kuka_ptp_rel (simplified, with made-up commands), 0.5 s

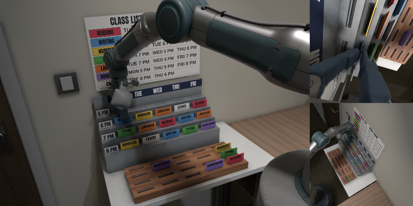R joints -10 68 49 -1 60 -69, 776 130 167, 4 -1 -100, -98 17 -4, 8. Torso joints 383. Camera -74 431 591, 81 -43 -39, -49 -87 -7

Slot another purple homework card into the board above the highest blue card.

PTP_REL {A1 0.53, A2 -11.03, A3 23.95, A4 -0.03, A5 -12.53, A6 -0.76}
GRIP(9.0)
